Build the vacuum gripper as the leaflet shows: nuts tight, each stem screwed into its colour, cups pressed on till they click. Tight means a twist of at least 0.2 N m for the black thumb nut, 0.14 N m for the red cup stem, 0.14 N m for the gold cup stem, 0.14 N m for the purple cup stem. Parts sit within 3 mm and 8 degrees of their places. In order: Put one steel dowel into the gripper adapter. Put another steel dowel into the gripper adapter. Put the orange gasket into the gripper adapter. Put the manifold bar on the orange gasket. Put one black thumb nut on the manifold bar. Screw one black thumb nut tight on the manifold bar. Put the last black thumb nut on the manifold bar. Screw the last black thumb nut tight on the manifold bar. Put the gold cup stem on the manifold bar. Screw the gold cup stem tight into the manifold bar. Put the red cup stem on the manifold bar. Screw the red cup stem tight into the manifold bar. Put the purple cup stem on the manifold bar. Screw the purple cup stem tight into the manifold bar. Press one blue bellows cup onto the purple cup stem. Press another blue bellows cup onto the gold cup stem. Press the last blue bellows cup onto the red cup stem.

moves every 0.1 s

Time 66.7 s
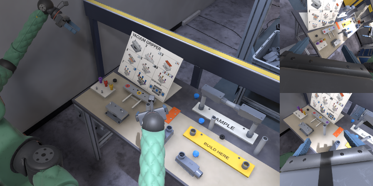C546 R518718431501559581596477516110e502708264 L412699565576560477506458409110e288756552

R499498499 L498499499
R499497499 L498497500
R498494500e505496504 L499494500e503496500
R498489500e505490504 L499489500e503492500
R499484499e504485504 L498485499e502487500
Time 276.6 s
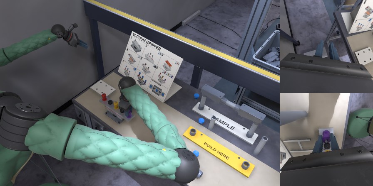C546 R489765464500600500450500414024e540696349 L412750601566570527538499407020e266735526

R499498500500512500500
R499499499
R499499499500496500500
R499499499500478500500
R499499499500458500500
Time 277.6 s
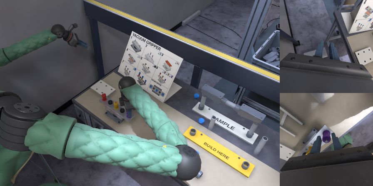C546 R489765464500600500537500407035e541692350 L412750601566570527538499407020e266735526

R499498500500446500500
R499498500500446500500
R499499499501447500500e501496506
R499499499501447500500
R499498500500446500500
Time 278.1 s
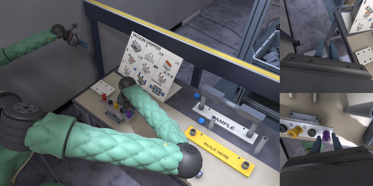C546 R489765464500600500598500480035e542689351 L412750601566570527538499407020e266735526

R499498500500445500500e502495508
R499498500500448500500
R499498499500446500500
R498499499500446500500
R499499499500446500500
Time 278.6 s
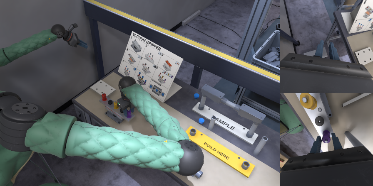C546 R489765464500600500570500571035e543687352 L412750601566570527538499407020e266735526

R499498500500446500500e502495507
R499498500500447500500
R499498499500447500500
R499499499500446500500
R499498500500447500500
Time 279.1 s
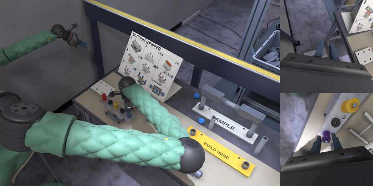C546 R489765464500600500479500598035e543684353 L412750601566570527538499407020e266735526

R499498500500446500500e501496509
R499499499500450500500
R499498499500468500500
hold
hold
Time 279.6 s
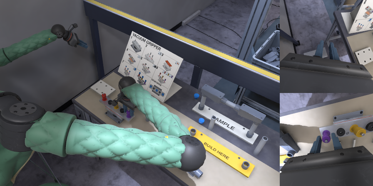C546 R489764464500600500422500562035e544682353 L412750601566570527538499407020e266735526

R499499500500500500466
hold
hold
hold
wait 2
R498499499500522500500
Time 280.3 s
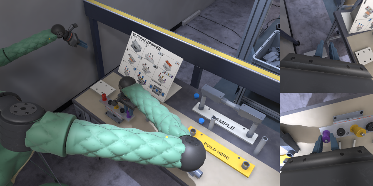C546 R489764464500600500422500562024e544682353 L412750601566570527538499407020e266735526

R498499499500544500500
R498499499500553500500e499506504
R498499500500553500500
R498499500500554500500
R498499500500554500500
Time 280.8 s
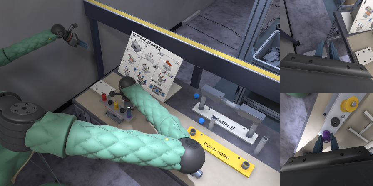C546 R489765464500600500501500600024e543684352 L412750601566570527538499407020e266735526

R498499500500553500500e499506505
R498499500500554500500
R498499500500554500500
R498499500500553500500
R498499500500554500500e499506505
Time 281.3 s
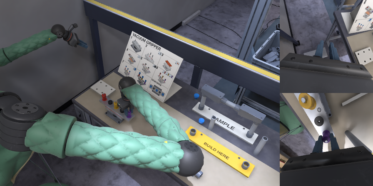C546 R489765464500600500584500554024e543687351 L412750601566570527538499407020e266735526

R498499500500554500500
R498499500500554500500
R499499500500554500500
R499499500500553500500
R499499500500553500500e499507504
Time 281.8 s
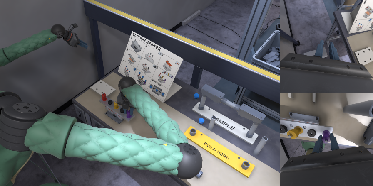C546 R489765464500600500595500469024e542690351 L412750601566570527538499407020e266735526

R499499500500554500500
R499499500500553500500
R499499500500554500500
R499499500500553500500e498508505
R499499500500553500500
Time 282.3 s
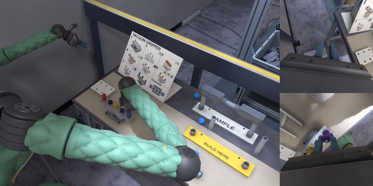C546 R489765464500600500515500401024e541693350 L412750601566570527538499407020e266735526

R499499500500553500500
R499499500500553500500e498508504
R499499500500551500510
R499499500500531500500
R499499499500511500500
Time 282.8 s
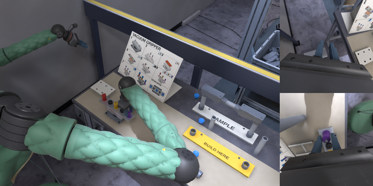C546 R489765464500600500435500424034e540696350 L412750601566570527538499407020e266735526

R499498499500502500500
R499498499500497500500
R499498500500478500500
R499499500500458500500
R499499499500448500500e502495507
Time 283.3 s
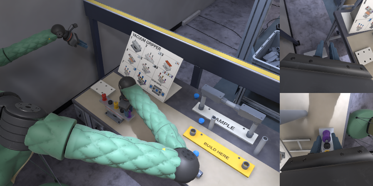C546 R489765464500600500460500409034e540695350 L412750601566570527538499407020e266735526

R499499499500446500500
R499498500501447500500
R499498500501446500500
R499498499500446500500e502495507
R498499499500447500500
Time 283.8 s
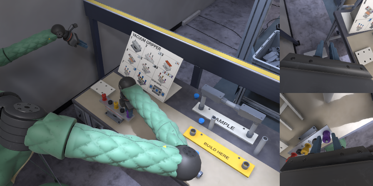C546 R489765464500600500555500417034e542692350 L412750601566570527538499407020e266735526

R499498500500447500500
R499498500500447500500
R499498500500447500500e502496507
R499498499500446500500
R499498499500446500500
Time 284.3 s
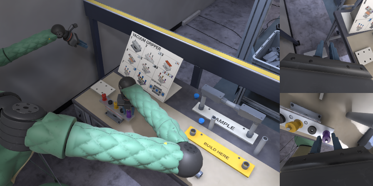C546 R489765464500600500600500501034e542689351 L412750601566570527538499407020e266735526

R498499500501447500500
R498499500501447500500e501496508
R499498499500446500500
R500498499500446500500
R499499499500448500500
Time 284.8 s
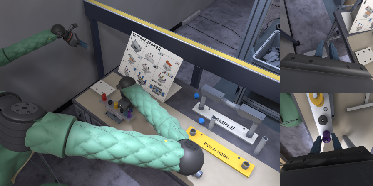C546 R489765464500600500554500584034e543686352 L412750601566570527538499407020e266735526

R499499500500447500500e501497509
R499498500500446500500
R499498499500446500500
R499498499500446500500
R499498500500446500500e502495507
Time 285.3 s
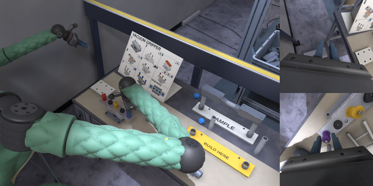C546 R489765464500600500460500592034e544684353 L412750601566570527538499407020e266735526

R498499500500450500500
R499498500500467500500
R499499499
hold
R499499499500500499466
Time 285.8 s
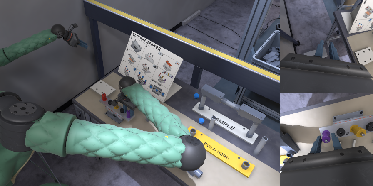C546 R489765464499600500422500562034e544682354 L412750601566570527538499407020e266735526

hold
hold
hold
hold
hold
R498498500500523500500
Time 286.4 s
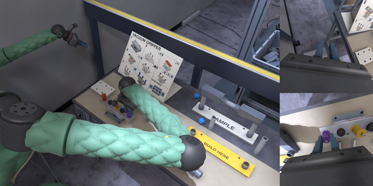C546 R489765464500600500424500565024e544682354 L412750601566570527538499407020e266735526

R498498500500545500500
R498498500500553500500e500505503
R498498500500554500500
R498498500500554500500
R498498500500554500500
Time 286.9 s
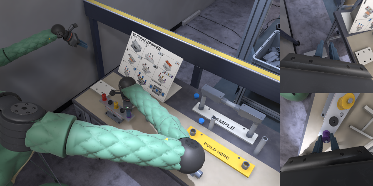C546 R489765464500600500512500599024e543684353 L412750601566570527538499407020e266735526

R498498500500554500500
R498498500500553500500e499506505
R499498500500554500500
R499498500500555500500
R499498500500554500500
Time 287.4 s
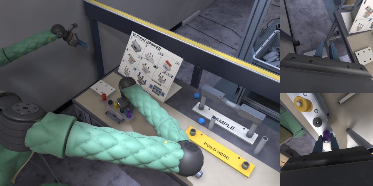C546 R489765464500600500590500544024e543687352 L412750601566570527538499407020e266735526

R499498500500554500500e499506504
R498498500500555500500
R499498500500555500500
R499498500500555500500
R499498500500555500500e499506504
